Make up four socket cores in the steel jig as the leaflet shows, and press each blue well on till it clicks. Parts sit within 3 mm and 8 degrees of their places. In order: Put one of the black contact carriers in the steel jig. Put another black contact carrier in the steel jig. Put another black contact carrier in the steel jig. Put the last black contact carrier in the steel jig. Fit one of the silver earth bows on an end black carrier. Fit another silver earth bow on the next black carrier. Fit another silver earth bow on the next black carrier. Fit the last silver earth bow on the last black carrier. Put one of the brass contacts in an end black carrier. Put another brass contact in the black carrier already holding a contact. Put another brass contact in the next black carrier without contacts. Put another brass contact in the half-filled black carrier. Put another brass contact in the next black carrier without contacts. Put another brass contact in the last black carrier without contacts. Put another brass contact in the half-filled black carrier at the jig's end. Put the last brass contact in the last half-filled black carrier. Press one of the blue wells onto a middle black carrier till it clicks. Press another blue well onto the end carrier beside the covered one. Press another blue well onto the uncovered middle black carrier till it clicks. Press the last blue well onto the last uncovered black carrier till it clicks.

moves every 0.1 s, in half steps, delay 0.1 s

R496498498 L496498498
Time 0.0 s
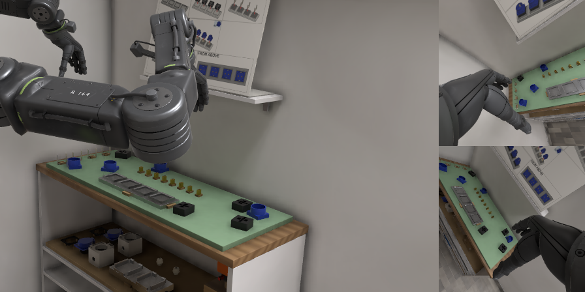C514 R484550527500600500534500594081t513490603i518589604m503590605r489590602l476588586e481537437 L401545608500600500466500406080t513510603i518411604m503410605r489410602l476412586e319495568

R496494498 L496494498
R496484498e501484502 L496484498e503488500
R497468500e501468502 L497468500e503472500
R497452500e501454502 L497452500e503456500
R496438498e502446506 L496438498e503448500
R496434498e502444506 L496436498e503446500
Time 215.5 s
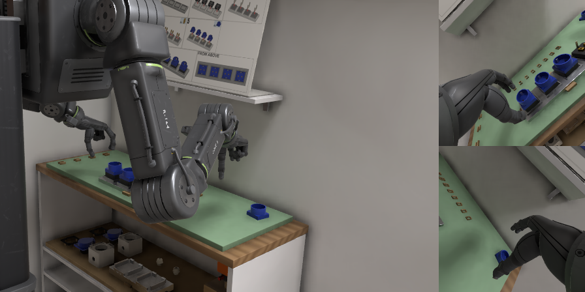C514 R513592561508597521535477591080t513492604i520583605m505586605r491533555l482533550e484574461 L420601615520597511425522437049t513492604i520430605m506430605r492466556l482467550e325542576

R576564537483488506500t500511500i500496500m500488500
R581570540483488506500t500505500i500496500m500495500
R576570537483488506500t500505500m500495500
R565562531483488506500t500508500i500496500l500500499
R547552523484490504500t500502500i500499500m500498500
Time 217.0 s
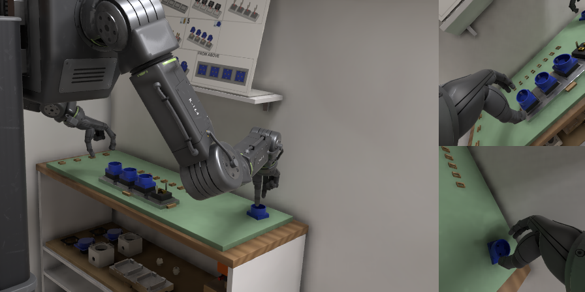C514 R534616572500600500522500598049t513509605i520570606m505570605r491533555l482533550e502569480 L420601615520597511425522437049t513492604i520430605m506430605r492466556l482467550e325542576

R498536499t500503500i500498500m500497500
R499528497t500505500i500496500m500495500
R501518498t500505500i500496500m500495500
Rt500505500i500495500m500495500
Rt500504500i500495500m500495500
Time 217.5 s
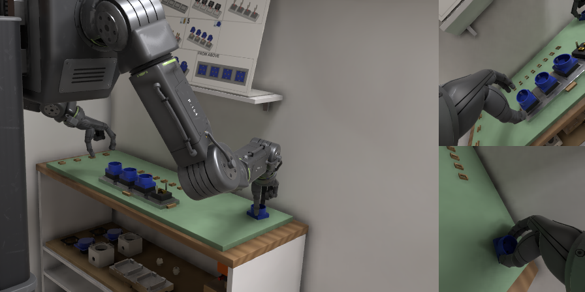C514 R534622572500600500521500598041t513513605i520567606m505566605r491533555l482533550e501570481 L420601615520597511425522437049t513492604i520430605m506430605r492466556l482467550e325542576

Rt500501500i500494500m500495500
Rt500499500i500494500m500501500
Rt500504499i500498499m500499499
Rt500510498i500498499m500497499r500501498l500500499
R499496497t501514498i500497499m500495499r500500497l500500498
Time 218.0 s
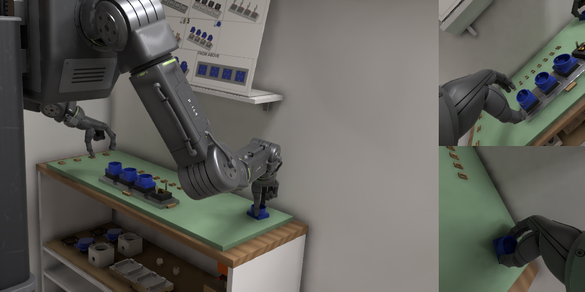C514 R534622572500600500521500598037t513513605i520562605m505564605r491533555l482533550e501570482 L420601615520597511425522437049t513492604i520430605m506430605r492466556l482467550e325542576

R499490497t501509499m500496499
R499482497m500495499r500500498l501500498
R499474497i499495499r500500498l501500498
R494464499t500509499r500500498
R484458500502498504500r500500498l500500498
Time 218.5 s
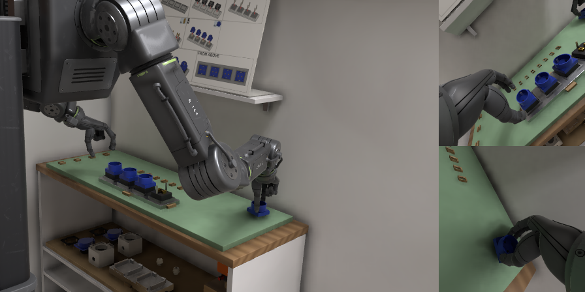C514 R534620572500600500521500598036t513515604i520563605m506563605r492534552l482533547e501570481 L420601615520597511425522437049t513492604i520430605m506430605r492466556l482467550e325542576

R462452506506494506500t500510499r500500498l500500498
R434452510508492507500r500500498
R408456516508492507500t501511498m500495498r500501498l500501498
R388464518509492508500t501512498i500495500m500494499
R378470519508492509500
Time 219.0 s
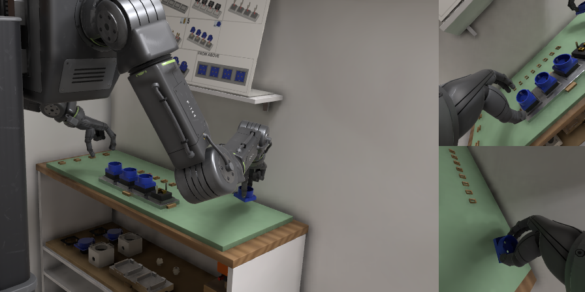C514 R522610574496600504518497598035t513515605i520562605m506563605r492534549l482534544e499570479 L420601615520597511425522437049t513492604i520430605m506430605r492466556l482467550e325542576

R372476520508492509500t501512498i499494499r500501499l500501499
R372478520508492509500m499493498
R371482519509492508500
R373482519509490508500
R375482520509490508500m500494498r500501499
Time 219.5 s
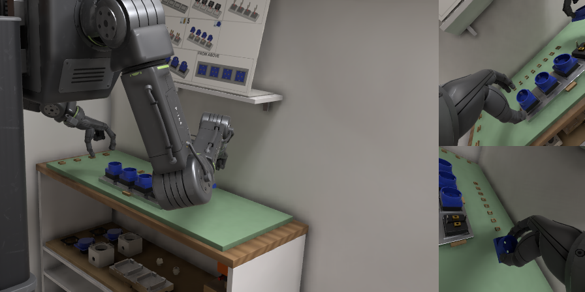C514 R495605579490599510512491599035t513515605i519562605m505563605r492535548l482535543e489575479 L420601615520597511425522437049t513492604i520430605m506430605r492466556l482467550e325542576

R382486519508490509500e462510510
R396492516508492509500e473506507
R417500512509492508500
R438510508508494507500
R461516503506494506500
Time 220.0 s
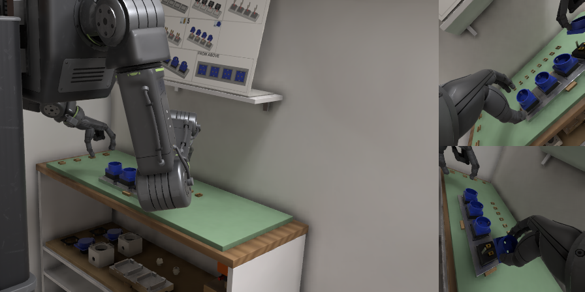C514 R472604583484598515507486599035t513515605i519562605m505563605r492536547l482535543e480577480 L420601615520597511425522437049t513492604i520430605m506430605r492466556l482467550e325542576

R479516500
R492514498
R499510497
R502506497
hold
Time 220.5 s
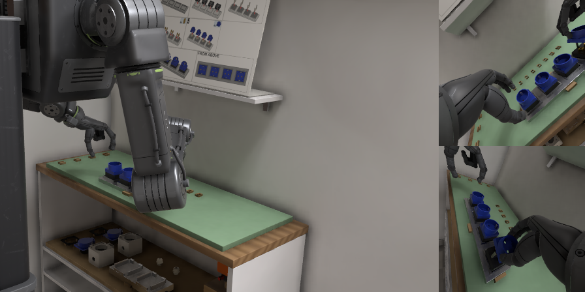C514 R469607584482597516505484599035t513515605i519562605m505563605r492536547l482535543e478578480 L420601615520597511425522437049t513492604i520430605m506430605r492466556l482467550e325542576

hold
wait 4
R499510497501500498500
R499520497
R498522496501502498500
R499518497
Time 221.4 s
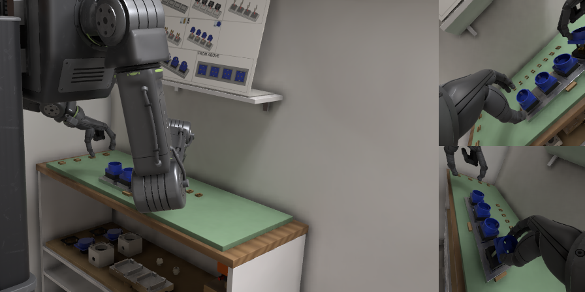C514 R469608584482597517505484599035t513515605i519562605m505563605r492536547l482535543e478578480 L420601615520597511425522437049t513492604i520430605m506430605r492466556l482467550e325542576

R498510499
R496504502t499512498e510498503
R494500503e518498506
R493500505499500497500e520496509
R494502503492500491500e519496518
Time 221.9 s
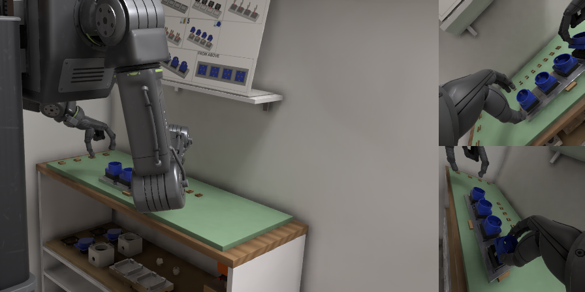C514 R468611585483597517506484598035t512515605i519562605m505563605r492536547l482535543e478578480 L420601615520597511425522437049t513492604i520430605m506430605r492466556l482467550e325542576

R495502501483500481500e521494531
R497504501476500474500
R498504499473500470500e514494548
R500502500480500479500
hold
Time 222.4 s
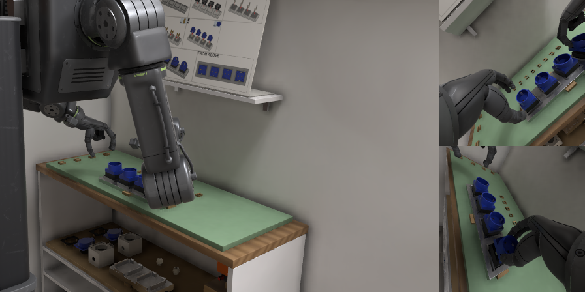C514 R467612585496600505504495600035t512515604i519562605m505563605r492536547l482535543e482577486 L420601615520597511425522437049t513492604i520430605m506430605r492466556l482467550e325542576

Rt502512498
R500498496
hold
hold
R499504497t501518496i500492499m500491498
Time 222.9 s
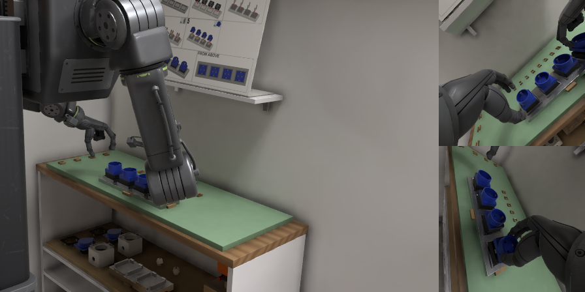C514 R468612585501600501504499600035t513515605i519562605m505563605r492536547l482535543e483577488 L420601615520597511425522437049t513492604i520430605m506430605r492466556l482467550e325542576

R500508496t501520495i499491498
R500512496t501521495i499490498m500490497
R500514496m500489497
R499516497
R499518497
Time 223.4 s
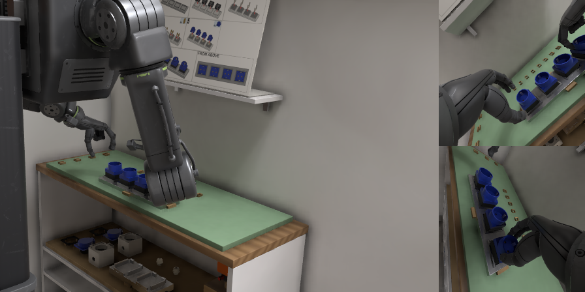C514 R468614585501600501504499600034t513516604i520562605m505563605r492536547l482535543e482577488 L420601615520597511425522437049t513492604i520430605m506430605r492466556l482467550e325542576

R500522496
R502526497
R502528497
R502530497
hold
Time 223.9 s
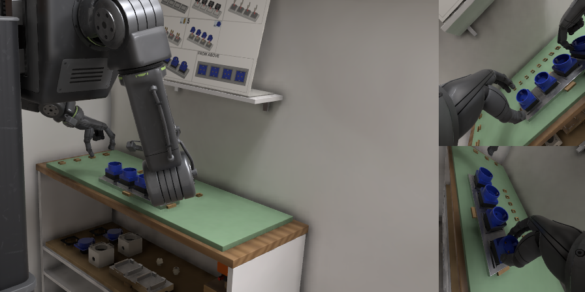C514 R467615585501600501504499600034t512515604i519561605m505562605r492536547l482535543e482576488 L420601615520597511425522437049t513492604i520430605m506430605r492466556l482467550e325542576

hold
R502530497498498499500
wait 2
R503520495
R503510495
R502500497
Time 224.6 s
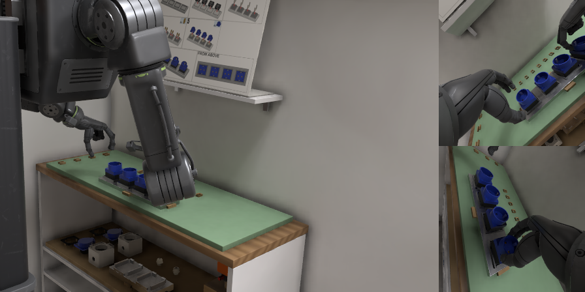C514 R467615585501600501504499600034t512515604i519561605m505562605r492536547l482535543e482577489 L420601615520597511425522437049t513492604i520430605m506430605r492466556l482467550e325542576

R502494497
R500490496
R500488496
hold
hold
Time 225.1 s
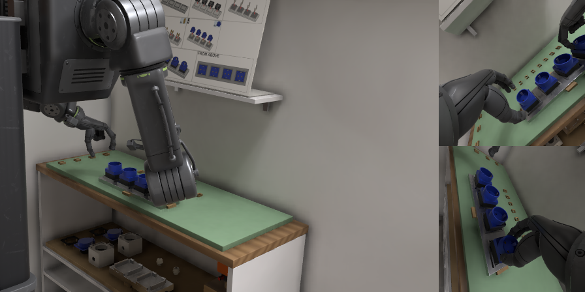C514 R468614585501600500504500600034t512515604i520562605m505562605r492536547l482535543e482577488 L420601615520597510425522437049t513492604i520430605m506430605r492466556l482467550e325542576

hold
hold
R501502498
R499508497t501515497i499492499m500492498
Rt500505500i500497500m500497500
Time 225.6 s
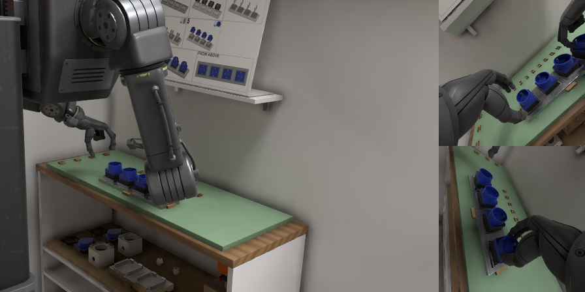C514 R468613585501600500504500600034t512515604i520562605m505563605r492536547l482535543e482577488 L420601615520597511425522437049t513492604i520430605m506430605r492466556l482467550e325542576

Rt500499500i500501500m500501500
Rt500499500i500501500m500501500
Rt500499500i500502500m500502500
Rt500498500i500503500m500502500
Rt500495500i500506500m500506500r500499501l500500501
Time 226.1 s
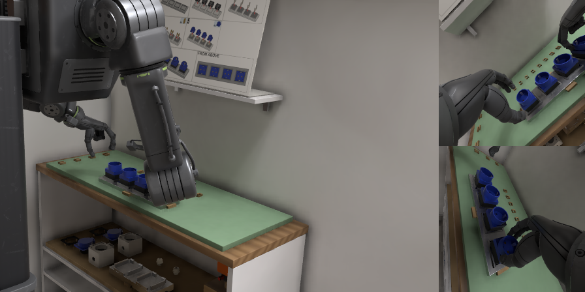C514 R468614585501600500504500600039t512513604i520564605m505565605r492536547l482535543e482577488 L420601615520597510425522437049t513492604i520430605m506430605r492466556l482467550e325542576

Rr500498503
Ri500504500r500499505l500498504
R502498497r500499504l500499503
Rl501499505
Rr500500502l501499503
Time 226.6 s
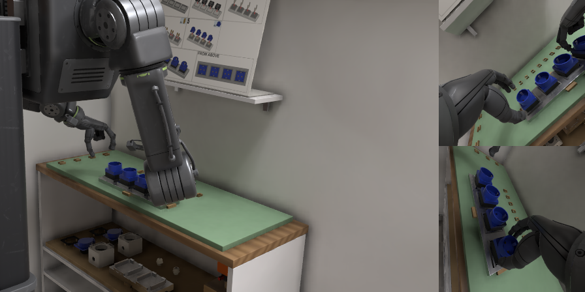C514 R468614585501600500504500600049t512508604i520570605m505570605r492534552l482534546e482577488 L420601615520597511425522437049t513492604i520430605m506430605r492466556l482467550e325542576

R499496497r500500502
R499488497t500501500l500500501
R499480497r500500502l500500501
R501466498l500500501e521492508
R500456496t500497500i500503500m500503500e534488508
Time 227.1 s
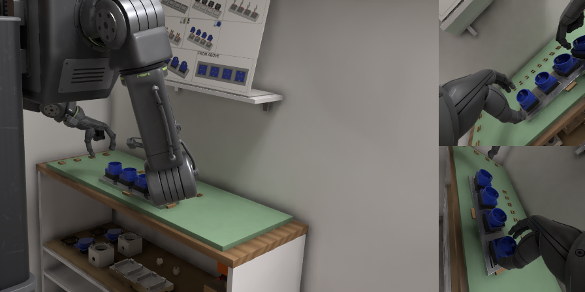C514 R468612585501600500504500600049t512508604i520570605m505570605r492534554l482533549e482577488 L420601615520597510425522437049t513492604i520430605m506430605r492466556l482467550e325542576

R499448486503500499500t500492500i500509500m500508500e535488500
R495446469504500500500t500486500i500514500m500514500
R490446450508500502500t501484499i500516499m500517500
R485450431511500502500
R483456425511500502500i500505499
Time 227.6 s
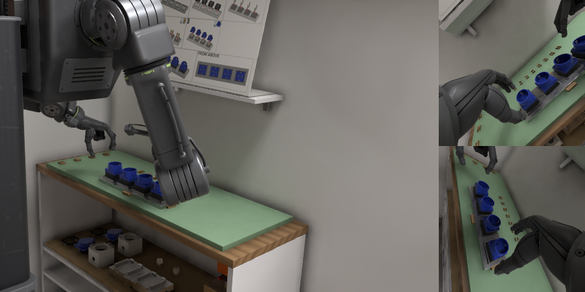C514 R467601580501600504504496600081t512493604i520586605m505586606r492534555l482533550e488575486 L420601615520597510425522437049t513492604i520430605m506430605r492466556l482467550e325542576

R484464428512500500500t500498499
R487472439511500502500
R490478450511500502500
R493486464509500501500
R495490474507500500500
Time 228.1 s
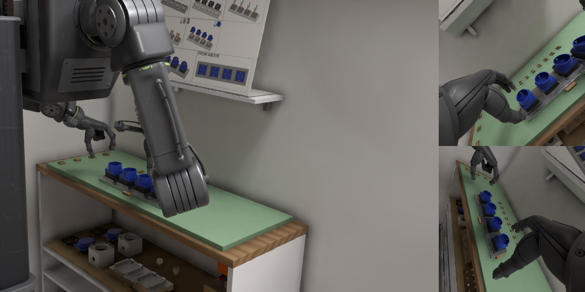C514 R464594567500599512504488599081t513490603i520589604m505590605r492534555l482533550e488575472 L420601615520597511425522437049t513492604i520430605m506430605r492466556l482467550e325542576

hold
R498498492503500499500
hold
hold
hold
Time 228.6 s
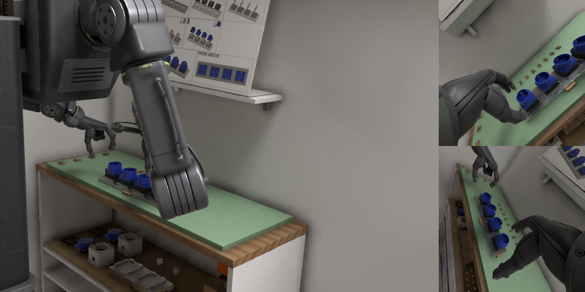C514 R463594565501599515504485599081t513490603i520589604m505590605r492534555l482533550e488574468 L420601615520597511425522437049t513492604i520430605m506430605r492466556l482467550e325542576

hold
hold
hold
hold
hold
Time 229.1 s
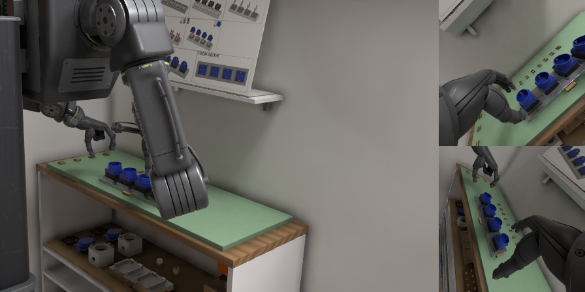C514 R463594565501599515504485599081t513490603i520589604m505590605r492534555l482533550e488574468 L420601615520597511425522437049t513492604i520430605m506430605r492466556l482467550e325542576

hold
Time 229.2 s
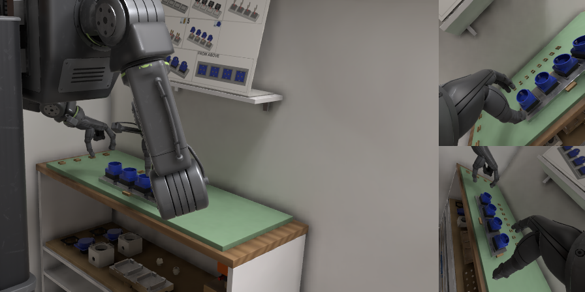C514 R463594565501599515504485599081t513490603i520589604m505590605r492534555l482533550e488574468 L420601615520597511425522437049t513492604i520430605m506430605r492466556l482467550e325542576

hold
hold
hold
hold
hold
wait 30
done
